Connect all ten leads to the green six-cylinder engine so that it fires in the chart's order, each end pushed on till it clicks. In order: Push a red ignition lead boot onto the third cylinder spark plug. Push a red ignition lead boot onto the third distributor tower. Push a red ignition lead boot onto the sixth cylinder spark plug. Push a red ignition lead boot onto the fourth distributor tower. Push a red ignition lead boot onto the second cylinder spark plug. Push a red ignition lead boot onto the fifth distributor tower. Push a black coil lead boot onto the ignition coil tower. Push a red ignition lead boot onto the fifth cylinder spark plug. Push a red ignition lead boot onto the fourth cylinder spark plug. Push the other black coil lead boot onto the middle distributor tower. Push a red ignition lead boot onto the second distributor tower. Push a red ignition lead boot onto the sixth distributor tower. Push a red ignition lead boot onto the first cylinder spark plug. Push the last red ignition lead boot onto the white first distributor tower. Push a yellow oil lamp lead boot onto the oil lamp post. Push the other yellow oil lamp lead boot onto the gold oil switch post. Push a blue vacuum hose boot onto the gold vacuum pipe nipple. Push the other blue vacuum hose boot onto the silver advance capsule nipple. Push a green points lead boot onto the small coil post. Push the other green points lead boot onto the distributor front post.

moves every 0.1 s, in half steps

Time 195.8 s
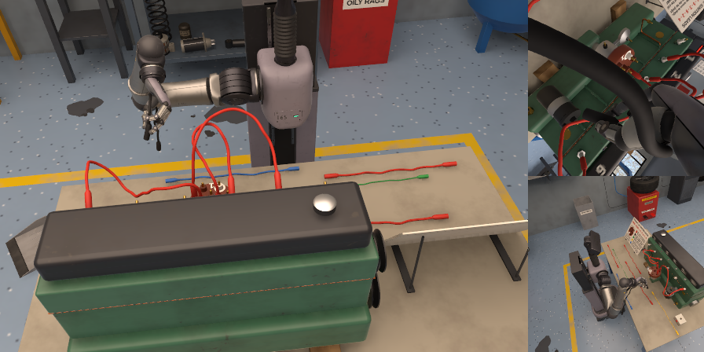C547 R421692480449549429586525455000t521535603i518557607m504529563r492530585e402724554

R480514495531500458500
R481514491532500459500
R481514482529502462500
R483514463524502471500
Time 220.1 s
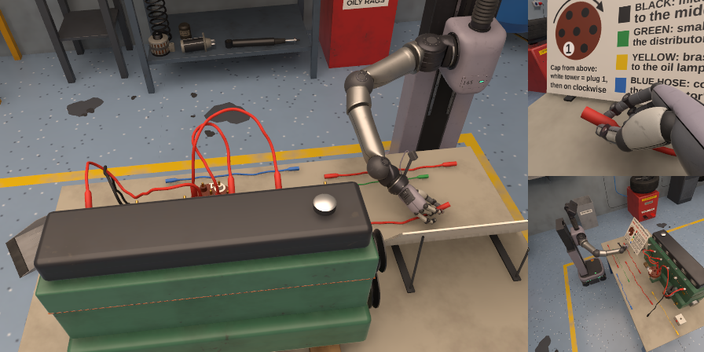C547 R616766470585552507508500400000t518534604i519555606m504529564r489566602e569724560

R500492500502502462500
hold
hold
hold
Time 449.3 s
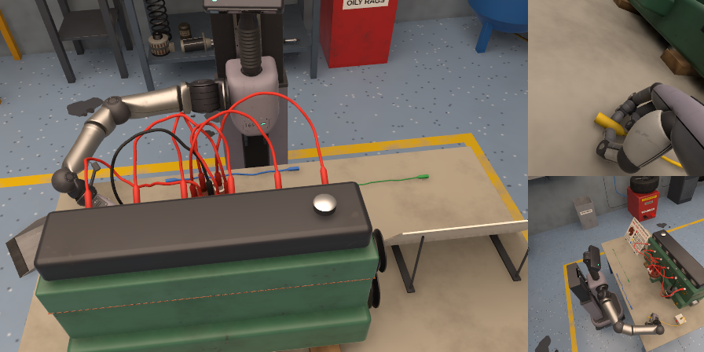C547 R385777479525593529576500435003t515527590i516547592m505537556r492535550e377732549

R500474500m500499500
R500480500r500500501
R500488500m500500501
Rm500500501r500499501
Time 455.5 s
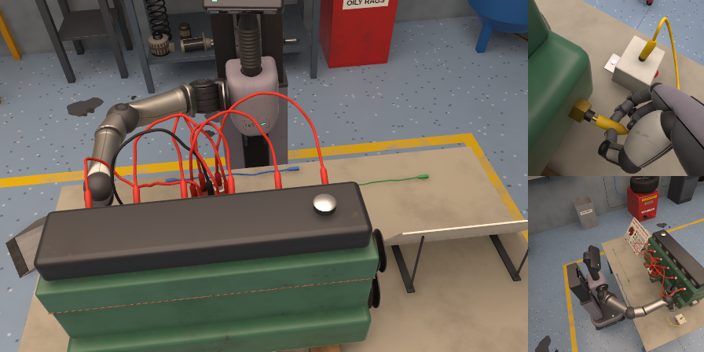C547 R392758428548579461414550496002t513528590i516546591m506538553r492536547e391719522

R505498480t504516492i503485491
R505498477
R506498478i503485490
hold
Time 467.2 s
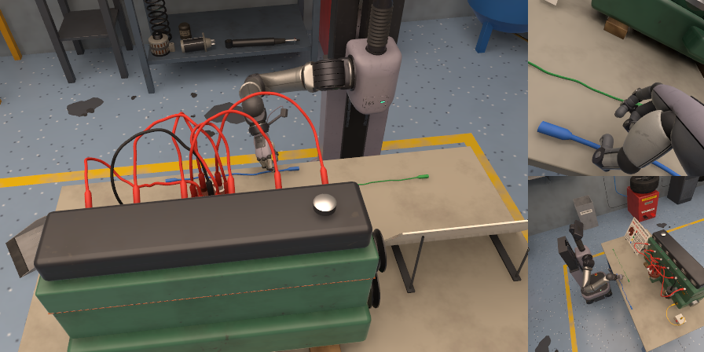C547 R502767517539592497485503401015t514520591i515559591m506537562r492533556e486757610

R533510514494460503500
R535510515494458503500
R526508510494468503500
hold
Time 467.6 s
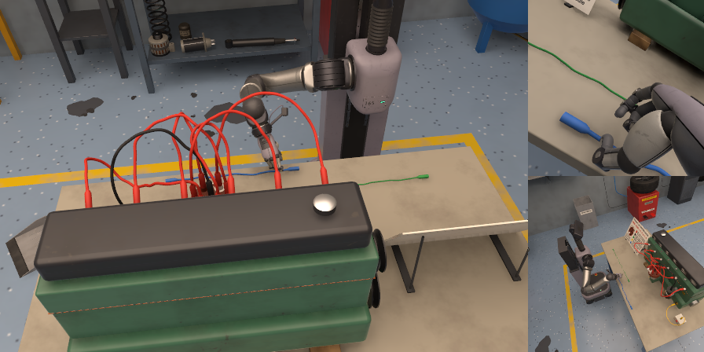C547 R507769520538593503506500400015t514520591i515559591m506537562r492533556e487757610

hold
hold
hold
hold
R519508503t500502500i500499500
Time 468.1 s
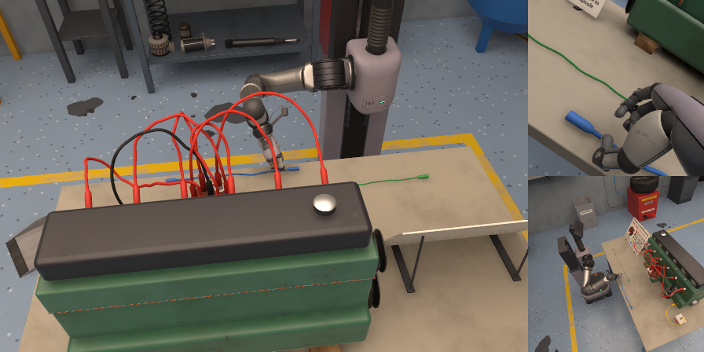C547 R507769520537593503509500400015t514520591i515559591m506537562r492533556e487757610

R534520504500498500500t500504499i500496499m500500497r500500498
R546528506t500501500i499499500m499500500r500501500
R544530505
R531526504i500502501m500500502r500500501
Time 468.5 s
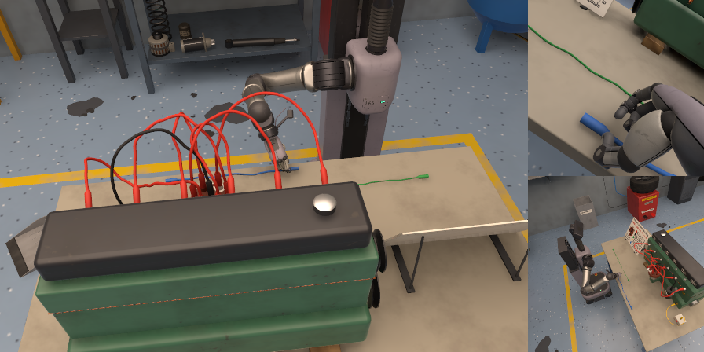C547 R512773521537593503510500401013t514522590i514557591m505537562r492534555e487758612

R520524502e507510507
R510522501
R504520501
R503514500
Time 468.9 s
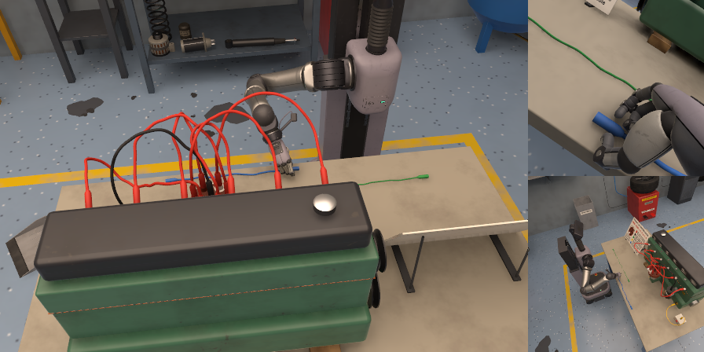C547 R515777521537593503510500401014t514521591i514558592m505537563r492534556e488759613

hold
hold
hold
Rt501504500i500496500
Rt500505500i500495500
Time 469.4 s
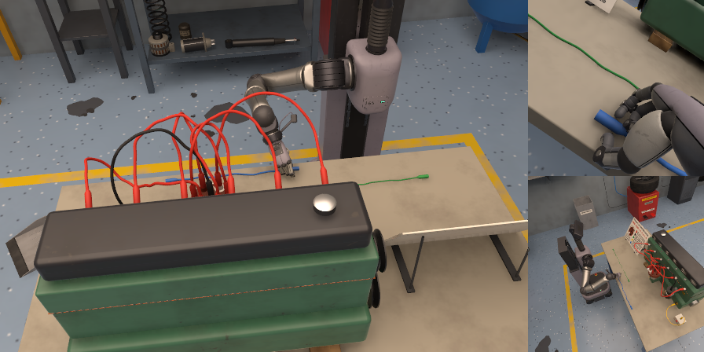C547 R515777521537593503510500401013t514521590i514558592m505537563r492534556e489759613

Ri500495500
Ri501495500
Rt500501500i501495500
Rt500501500i501495500
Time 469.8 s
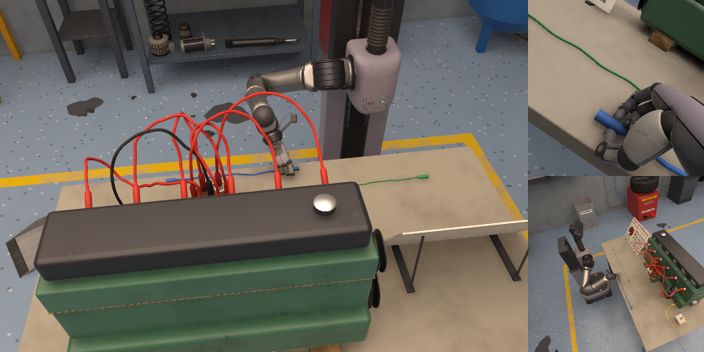C547 R515777521537593503510500401006t514526590i515551592m505537563r492534556e489759613

Rt500502500i500495500
Rt500501500i500499500
Ri500498499m500500499r500500499
Rt500502499i500497498m500500497r500500497
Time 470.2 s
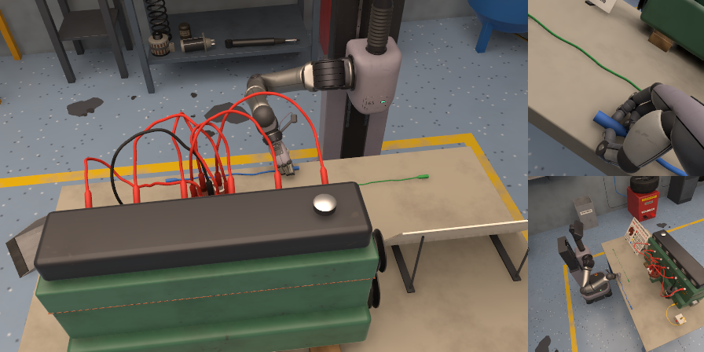C547 R515777521537593503510500401004t515526590i515549592m505537563r492534555e489759613

hold
Rt500503499i501496499m500500497
Ri500498499m500500497r500500498
hold
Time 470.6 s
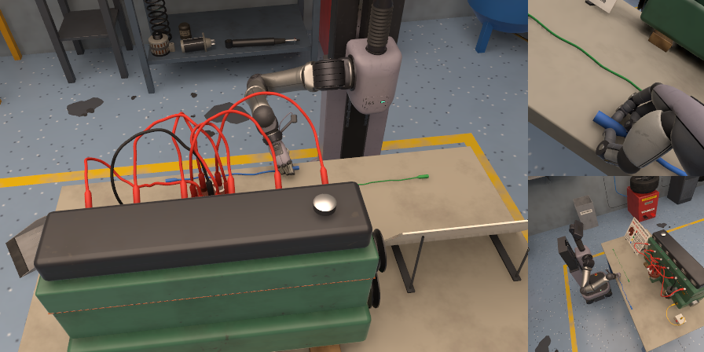C547 R515778521537593503510500401003t515526590i515548592m505537559r492534552e489759613

Rm500500498r500501498
hold
hold
R501492499
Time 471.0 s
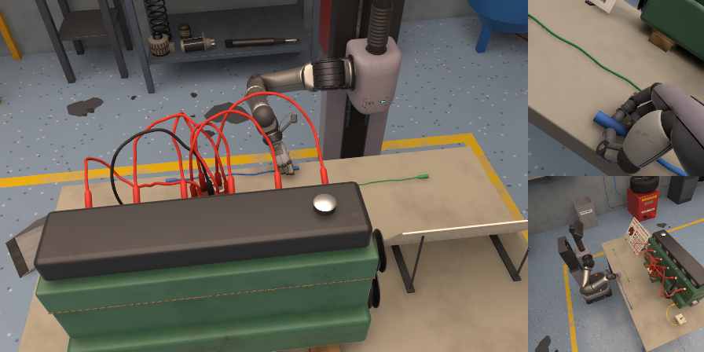C547 R515778521537593503510500401003t515527590i515548591m505537557r492535551e489759613

R501484499
R501476499
R503474500
hold
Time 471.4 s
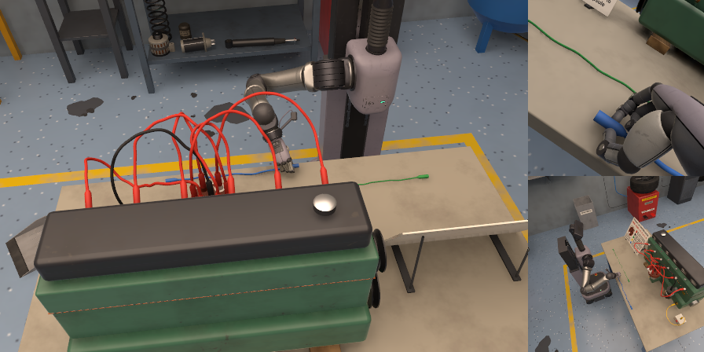C547 R515774521537593503510500401003t514526590i515548591m506537557r492535551e488759612

hold
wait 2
R500498500
hold
R499494499i501496499
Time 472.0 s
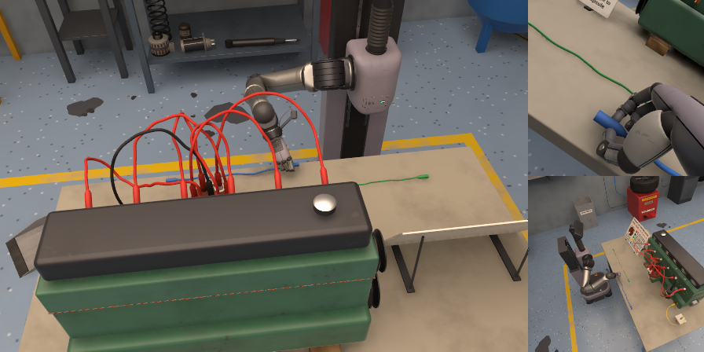C547 R515774521537593503510500401003t514526590i515548591m505537557r492535551e488758612

R494474492501500501500t501506498i501494498m500500499r500500499
R485448484502502504500i501494497m500500498r500501498
R478420474502506510500t501507497i501493497m500500498
R474402469502508515500m500500498r500501498
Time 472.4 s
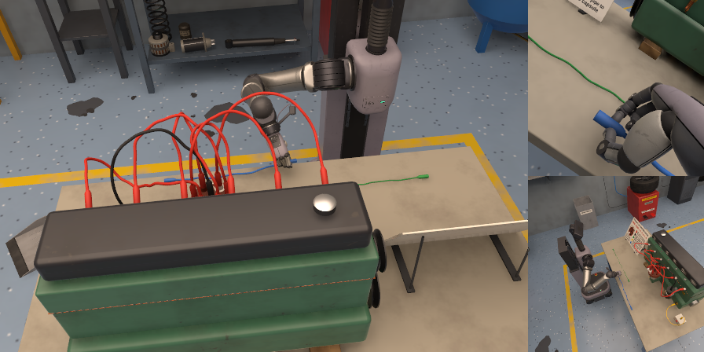C547 R512766519535594504509501400003t515527590i515547592m506537555r492536549e485756609

R474386463504512522500m500500498
R477378463504516528500m500501498r500500498
R486372468503518532500
R496370480502518534500
